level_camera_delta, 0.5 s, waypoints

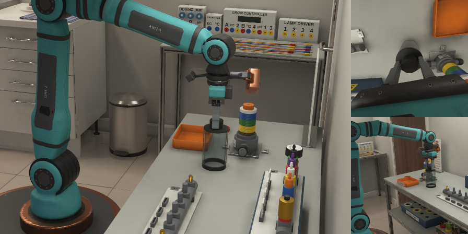R 138 618 1670, 0 100 0, 10 0 100, 47. Camera 767, 1 34 94, 100 -2 0

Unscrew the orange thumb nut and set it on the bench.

R501480500500500500511
